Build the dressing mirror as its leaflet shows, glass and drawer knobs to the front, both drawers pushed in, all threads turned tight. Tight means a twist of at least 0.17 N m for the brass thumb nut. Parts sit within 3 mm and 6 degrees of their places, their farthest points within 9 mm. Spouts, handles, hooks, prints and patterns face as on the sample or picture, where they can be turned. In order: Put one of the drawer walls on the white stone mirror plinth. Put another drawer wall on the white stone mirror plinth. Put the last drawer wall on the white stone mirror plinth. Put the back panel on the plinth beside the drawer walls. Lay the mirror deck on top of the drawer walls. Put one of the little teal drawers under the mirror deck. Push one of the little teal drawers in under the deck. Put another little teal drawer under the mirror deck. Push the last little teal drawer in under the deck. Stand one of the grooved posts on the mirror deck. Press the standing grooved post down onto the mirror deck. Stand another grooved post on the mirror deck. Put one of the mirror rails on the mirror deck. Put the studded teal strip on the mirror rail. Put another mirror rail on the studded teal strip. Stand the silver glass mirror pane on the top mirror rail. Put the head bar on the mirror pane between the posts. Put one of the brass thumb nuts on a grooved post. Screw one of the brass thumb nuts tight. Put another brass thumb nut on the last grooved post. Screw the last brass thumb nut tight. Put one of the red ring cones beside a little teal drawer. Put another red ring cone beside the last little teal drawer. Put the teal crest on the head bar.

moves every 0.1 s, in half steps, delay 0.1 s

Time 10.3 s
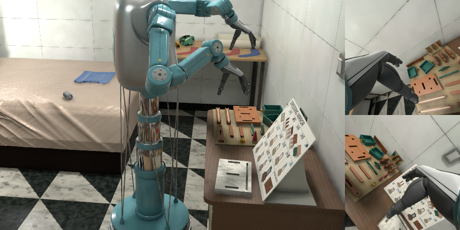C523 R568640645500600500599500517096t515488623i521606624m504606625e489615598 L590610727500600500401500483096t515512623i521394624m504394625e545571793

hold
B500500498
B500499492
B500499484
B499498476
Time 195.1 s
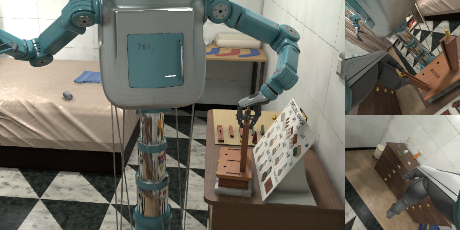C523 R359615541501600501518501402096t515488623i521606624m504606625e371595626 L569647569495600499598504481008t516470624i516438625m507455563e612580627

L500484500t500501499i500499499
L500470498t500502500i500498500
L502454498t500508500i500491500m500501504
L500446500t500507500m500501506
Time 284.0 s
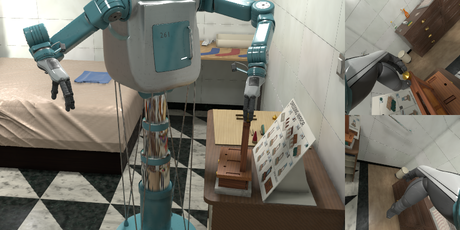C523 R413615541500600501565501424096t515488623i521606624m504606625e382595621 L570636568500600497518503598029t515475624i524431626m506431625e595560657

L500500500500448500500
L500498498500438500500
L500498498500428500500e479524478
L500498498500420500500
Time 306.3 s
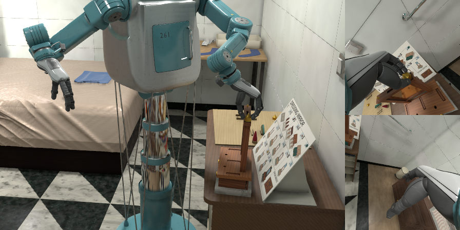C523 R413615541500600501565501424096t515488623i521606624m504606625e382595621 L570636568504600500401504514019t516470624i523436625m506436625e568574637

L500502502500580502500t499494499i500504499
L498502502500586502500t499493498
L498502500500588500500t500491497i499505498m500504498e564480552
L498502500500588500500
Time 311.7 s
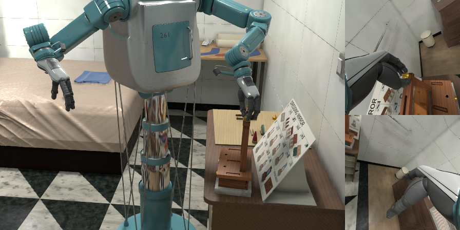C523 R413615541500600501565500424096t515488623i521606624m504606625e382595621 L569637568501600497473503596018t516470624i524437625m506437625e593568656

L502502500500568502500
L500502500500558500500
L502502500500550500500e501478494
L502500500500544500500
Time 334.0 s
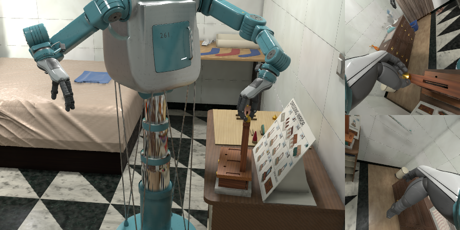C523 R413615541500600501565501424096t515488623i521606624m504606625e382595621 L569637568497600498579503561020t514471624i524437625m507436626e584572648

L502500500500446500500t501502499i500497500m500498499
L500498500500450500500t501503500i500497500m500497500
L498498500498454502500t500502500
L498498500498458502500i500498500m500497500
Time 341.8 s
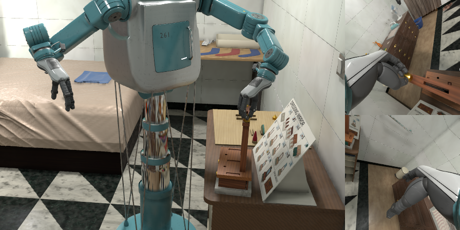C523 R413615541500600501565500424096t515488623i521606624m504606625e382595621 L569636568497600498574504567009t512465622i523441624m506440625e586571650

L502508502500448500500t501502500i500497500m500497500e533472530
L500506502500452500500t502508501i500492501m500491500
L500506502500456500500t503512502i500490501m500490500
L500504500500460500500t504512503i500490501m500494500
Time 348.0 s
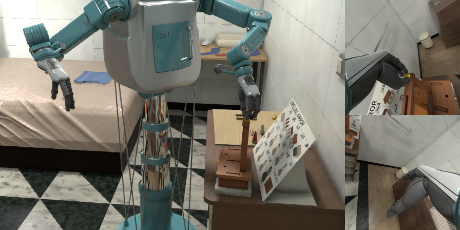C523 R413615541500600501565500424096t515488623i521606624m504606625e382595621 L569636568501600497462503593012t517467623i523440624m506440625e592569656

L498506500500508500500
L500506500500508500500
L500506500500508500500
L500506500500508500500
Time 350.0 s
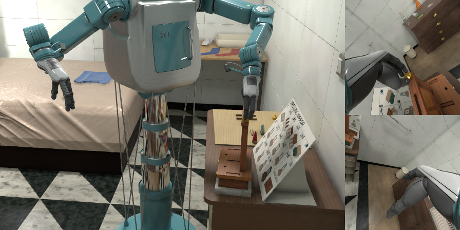C523 R413615541500600501565500424096t515488623i521606624m504606625e382595621 L569636568500600496505504600013t514468623i523439625m507441624e595564658

L500506500500510500500
hold
L500508502502504500500
L500508502502506500500
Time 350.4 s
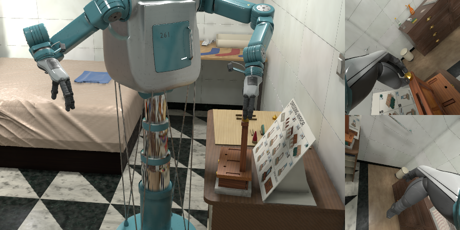C523 R413615541500600501565500424096t515488623i521606624m504606625e382595621 L569636568499600496513504599013t514468624i523439625m507441624e595564658

L500508500500506500500
hold
hold
hold
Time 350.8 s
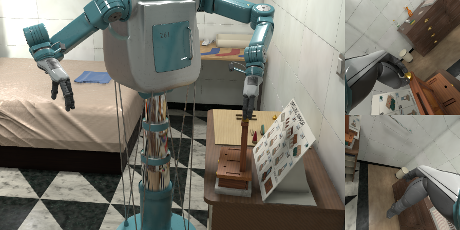C523 R413615541500600501565500424096t515488623i521606624m504606625e382595621 L569636568499600496517504599013t514468624i523439625m507441624e595564658

hold
L500500500500500500500t501497499m500499500
hold
Lt501496499i500504499m499502500
hold
L500500500
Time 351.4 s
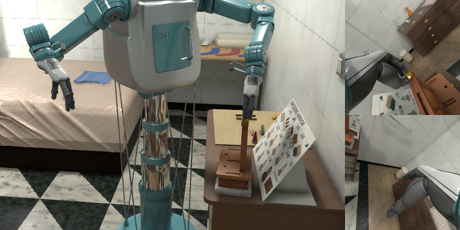C523 R413615541500600501565501424096t515488623i521606624m504606625e382595621 L569635568499600496517504599012t515467624i523439625m506442624e595564658

Lm500501500
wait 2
L500506500502490500500i500502500
L498510502502478500500t500499500i500501500
L497510503502466500500t500501500i500499500m500499500
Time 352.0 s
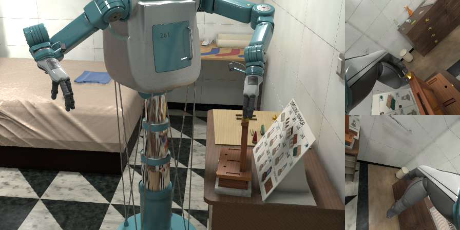C523 R413615541500600501565501424096t515488623i521606624m504606625e382595621 L569635568500600496514504599010t515467624i524440625m506443624e595564658

L495510503502456502500t501502500i500498500m500498500
L496508501500446500500t501503500i500497500m500498500
L498508500500442500500t502504500i500497500m500497500
L498506500500450500500t502507500i500493500m500491500
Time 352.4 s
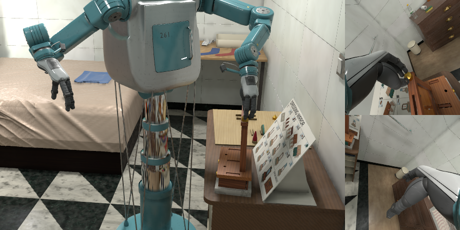C523 R413615541500600501565501424096t515488623i521606624m504606625e382595621 L568636568501600497479503598014t513469623i524438625m506441624e593569657

L498504500500466500500t503508501i500492501m500491501e486508485
Lt503507501i500493501
L500500500500494500500t501502501i500498501
L500500500500498500500i500501500
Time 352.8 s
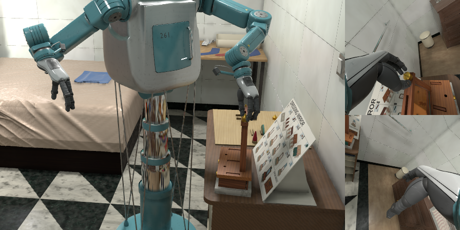C523 R413615541500600501565501424096t515488623i521606624m504606625e382595621 L568637568501600497459503591030t515476624i524430625m506432625e591570655

Lm500499500
Lt499496500i500504500m500503500
L498500498500502500500t499491500i500509500m500509500
L496500499t500497500i500502500m500501500
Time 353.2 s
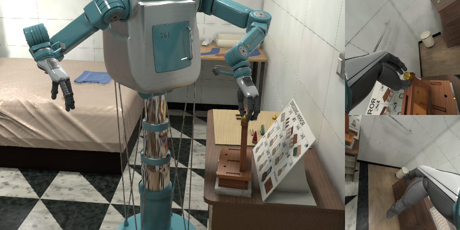C523 R413615541500600501565501424096t515488623i521606624m504606625e382595621 L568637568501600497459503591027t515475625i524433626m506433625e591570655

L498500498500502500500t501488497i499505498m500504498
L500500500500504500500t503478492i498509496m500508495
L500500500500506500500t503471488i498514495m500513494
L500498500500506500500m500511495
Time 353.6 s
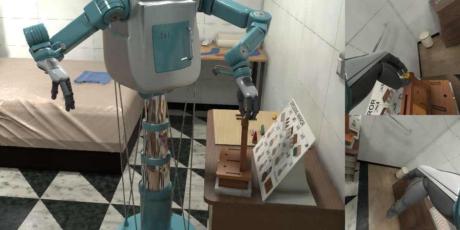C523 R413615541500600501565501424096t515488623i521606624m504606625e382595621 L568637568501600497461503592017t515468624i524436625m506437624e591570655

L500498498500510500500i498516495m499512495
L500498498500514500500
L500500498500518500500
L500500500500522500500
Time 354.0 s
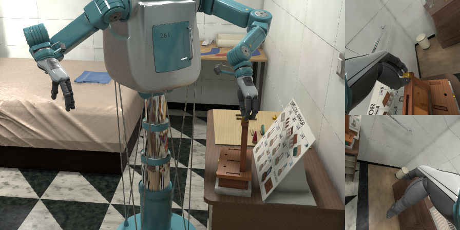C523 R413615541500600501565501424096t515488623i521606624m504606625e382595621 L568637568501600497470503595015t516467623i524436625m505439624e592569656

L502500500500518500500
L502504500500512500500t501477491m500511496
L500506500500508500500t501487496i498512496m500510496
L500506500500508500500t500492498i498509497m500507497
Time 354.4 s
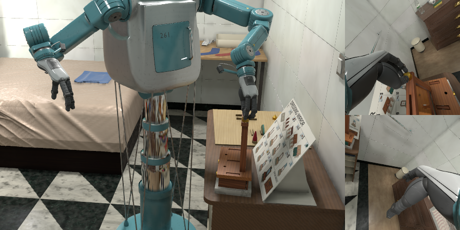C523 R413615541500600501565500424096t515488623i521606624m504606625e382595621 L568636568500600497480503598008t516462622i524439625m505440625e593568657

L500506500500508500500t499497500i498506499m501505498
L500506500500510500500t498501501i499503500m501501499
L500506500500514500500
L502508500500520500500
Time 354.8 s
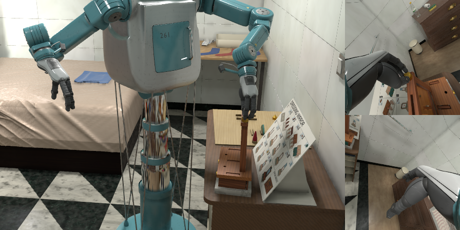C523 R413615541500600501565500424096t515488623i521606624m504606625e382595621 L568636568500600496486504599010t517464623i524439625m506440625e594567658

L502508500500518500500t497501501i499503499
L502508502502512500500
L503510503502508500500t497499500i500501500e499494496
L503510503500508498500
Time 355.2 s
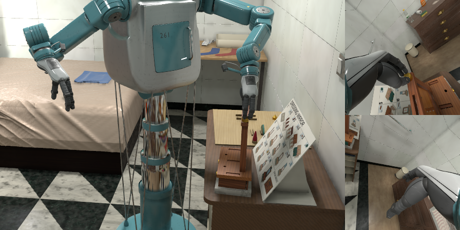C523 R413615541500600501565500424096t515488623i521606624m504606625e382595621 L568635568499600496497504600011t516466624i523440625m506439625e594566658

L502510502500508500500t497499499
L502510502502508500500
L502510502502514500500
L501510504502520500500
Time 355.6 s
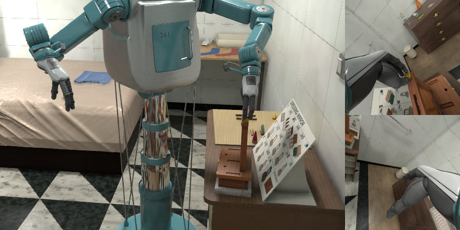C523 R413615541500600501565500424096t515488623i521606624m504606625e382595621 L568635568500600496504504600011t516466623i524440625m506439624e595565658

L501510504502518500500
L500510502500512500500
L500508502500508500500i500501499
L501508504502508500500
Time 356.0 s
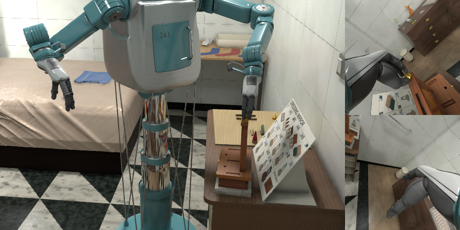C523 R413615541500600501565500424096t515488623i521606624m504606625e382595621 L568636568499600496515504599012t515467623i524440625m506440624e595564658

L502510502502508500500
L500508502502510500500
L500508502502514500500
L500508502500520502500
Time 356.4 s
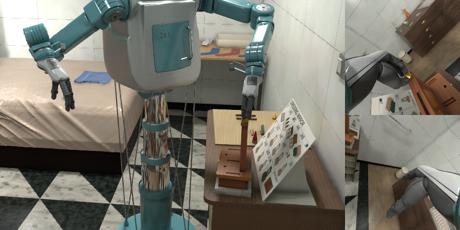C523 R413615541500600501565500424096t515488623i521606624m504606625e382595621 L568636568499600496523504597012t515466623i524439625m506440624e595563657

L500508502500524502500
L500508502502526500500
L500508502502524500500
L500508502500524500500
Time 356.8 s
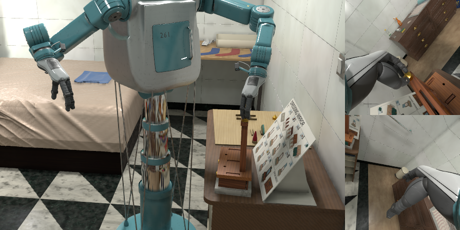C523 R413615541500600501565500424096t515488623i521606624m504606625e382595621 L568636568499600496538504593012t515467623i524439625m506441624e594565657

L501508504500526500500
L501508504502526500500
L500508502502524500500
L500508502502524500500
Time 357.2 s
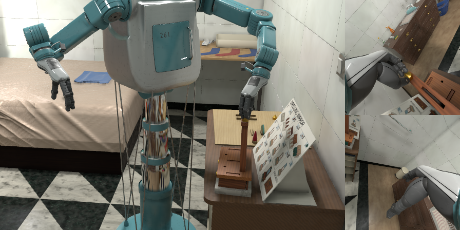C523 R413615541500600501565501424096t515488623i521606624m504606625e382595621 L569636568498600496555504583012t514466623i524439625m506441624e592570656

L500508502502524500500
L500508502502526500500
L500508502502526500500
L501508504502524502500t502496500
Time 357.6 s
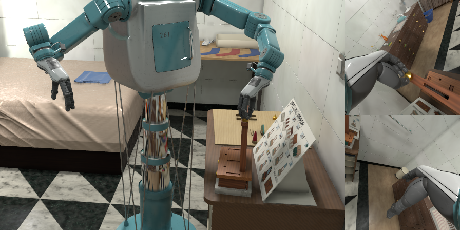C523 R413615541500600501565501424096t515488623i521606624m504606625e382595621 L569636568498600497568504574012t514466623i524438625m506441624e590572654

L499508504502524500500
L499508504502526500500m500499500
L501508504502526500500t500498499
L501508504502526500500i499504499
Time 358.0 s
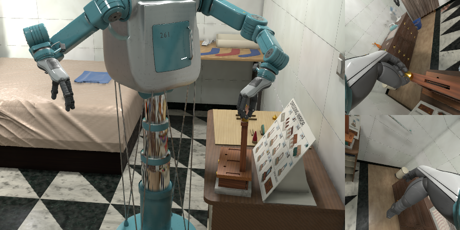C523 R413615541500600501565501424096t515488623i521606624m504606625e382595621 L569636568497600498581504559011t516465624i524437625m506440624e584573649

L501508504502524500500
L501508504502524500500
L501508504502522500500
L501508504502518500500
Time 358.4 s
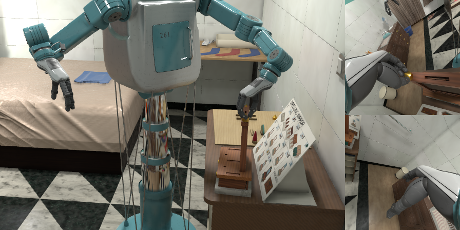C523 R413615541500600501565501424096t515488623i521606624m504606625e382595621 L569636567496600498589504546012t516466623i523438625m506440624e579572644

hold
hold
Lt498498499
hold
L500500500500500500500
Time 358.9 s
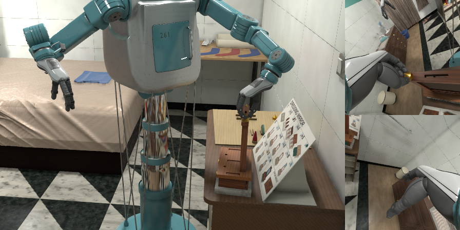C523 R413615541500600501565501424096t515488623i521606624m504606625e382595621 L569636567496600498591504541012t514466623i523438625m506440624e574572640

Lt499498500i500503500m500501500
hold
hold
L500500500t500498500i500502499
Lm500501500
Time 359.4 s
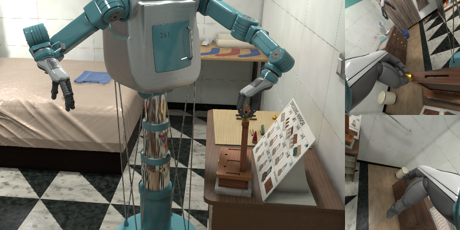C523 R413615541500600501565501424096t515488623i521606624m504606625e382595621 L569635567496600498591504541010t513465623i524439625m506441624e574571640

Lt501497499i500502499
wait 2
L500504502500494500500t500499500i500501500
L499510504502482500500t500501500i500499500m500499500
L499510506502466500500t500502500
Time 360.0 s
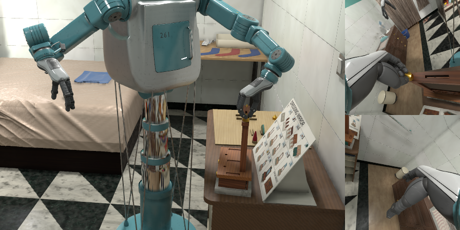C523 R413615541500600501565501424096t515488623i521606624m504606625e382595621 L569635567496600498590504543008t514464623i524440625m506441624e575572641

L499510506502452500500t500503500i500498500m500498500
L499508506500444500500t501504501i500497500m500497500
L499508504500444500500t501505501i500496500m500496500
L498506502500446500500t502510502i500492501m500493501e536482535
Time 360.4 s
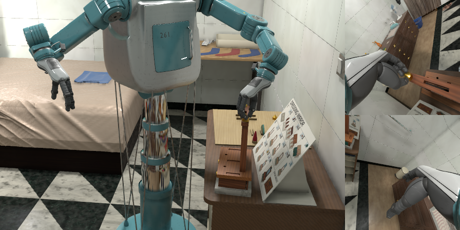C523 R413615541500600501565500424096t515488623i521606624m504606625e382595621 L569636568498600498569503572013t512466623i524438624m506438624e590573655

L500506500500450500500t504511502i500491501m500494501
L500502500498456502500t503509501i499492501
L498500500498460502500t501503500i500499500m500498500
L498498500500462500500t500499500i500502500
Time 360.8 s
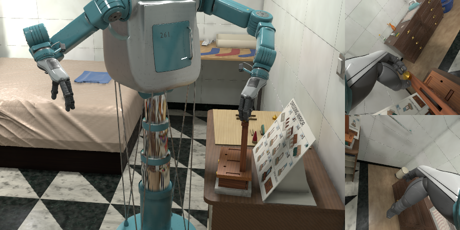C523 R413615541500600501565501424096t515488623i521606624m504606625e382595621 L569637568499600497544503590031t515477625i524429625m506432625e593569658

L500500502500462500500e508472498
L500500500500460500500
L500500500500456502500
L498498500500450502500
